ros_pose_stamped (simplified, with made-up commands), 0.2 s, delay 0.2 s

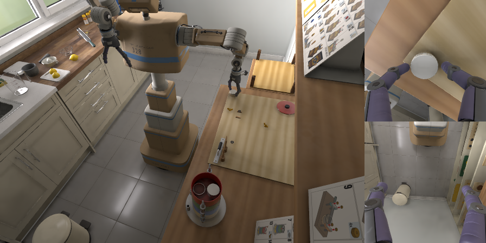R 344 -29 393, 0 0 -100, 0 100 0, 126, tips 0 -74 146, 0 74 147. L 4 555 43, 0 0 -100, 74 67 0, 55, tips 0 36 146, 0 -35 146. Base. Camera 1119 637 957, -62 -27 -74, -32 94 -7
right_pose: {position: {x: 0.3442, y: -0.0292, z: 0.3927}, orientation: {x: 0.000, y: -1.000, z: 0.002, w: 0.001}}
right_gripper: {position: 0.1261}
right_thumb: {thumb_x: 0.0000, thumb_y: -0.0744, thumb_z: 0.1461}
right_index: {index_x: 0.0000, index_y: 0.0737, index_z: 0.1467}
left_pose: {position: {x: 0.0039, y: 0.5551, z: 0.0428}, orientation: {x: -0.406, y: -0.914, z: -0.002, w: 0.001}}
left_gripper: {position: 0.0547}
left_thumb: {thumb_x: 0.0000, thumb_y: 0.0362, thumb_z: 0.1459}
left_index: {index_x: 0.0000, index_y: -0.0351, index_z: 0.1465}
base: {forward: 0.0000, left: 0.0000, turn_left: 0.000}

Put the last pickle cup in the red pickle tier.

right_pose: {position: {x: 0.3443, y: -0.0290, z: 0.3925}, orientation: {x: 0.000, y: -1.000, z: 0.002, w: 0.002}}
left_pose: {position: {x: 0.0006, y: 0.5580, z: 0.0430}, orientation: {x: -0.388, y: -0.922, z: -0.003, w: 0.001}}
left_gripper: {position: 0.0492}
left_thumb: {thumb_x: 0.0000, thumb_y: 0.0312, thumb_z: 0.1459}
left_index: {index_x: 0.0000, index_y: -0.0301, index_z: 0.1464}
